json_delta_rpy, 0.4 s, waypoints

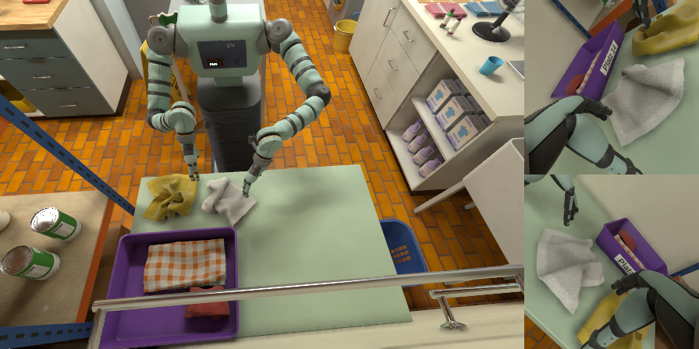R 530 -120 950, -4 0 -100, 100 0 -4, 81, tips 13 -9 103, 18 88 104, 3 89 105. L 602 85 920, -4 3 -100, -79 61 5, 81, tips 13 9 104, 18 -88 105, 3 -89 105. Base. Camera 1023 79 1716, -50 5 -86, 8 100 1

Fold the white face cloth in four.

{"right": {"position": {"x": -7.3, "y": 21.4, "z": -23.9}, "rotation": {"roll": 0.1, "pitch": 0.1, "yaw": 0.1}, "thumb": {"thumb_x": 0.0, "thumb_y": -0.1, "thumb_z": 0.8}, "index": {"index_x": 0.0, "index_y": 0.2, "index_z": 0.3}, "middle": {"middle_x": 0.0, "middle_y": 0.2, "middle_z": 0.0}}, "left": {"position": {"x": 3.3, "y": 6.0, "z": -22.9}, "rotation": {"roll": -0.1, "pitch": 0.1, "yaw": -5.6}, "thumb": {"thumb_x": -0.2, "thumb_y": 0.2, "thumb_z": 0.6}, "index": {"index_x": 0.0, "index_y": -0.2, "index_z": 0.3}, "middle": {"middle_x": 0.0, "middle_y": -0.2, "middle_z": 0.0}}, "base": {"forward": -0.2, "left": 0.0, "turn_left": 0.0}}
